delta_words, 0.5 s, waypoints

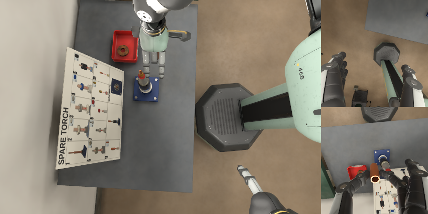R -17 569 261, 1 100 0, -5 0 -100, 18, tips 0 -19 145, 23 78 145, 0 17 146, -23 77 145. L 233 535 -178, 0 100 0, -9 0 100, 126, tips 0 76 145, 23 -74 147, 0 -74 147, -23 -74 147. Base. Camera 880, 0 99 14, 100 0 0

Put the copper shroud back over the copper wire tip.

R left 53 up 29 near 53 tipaway 0 close 14t500507497i500500500m500489496r500501500 L left 1 near 1 tipaway 0 B500500500
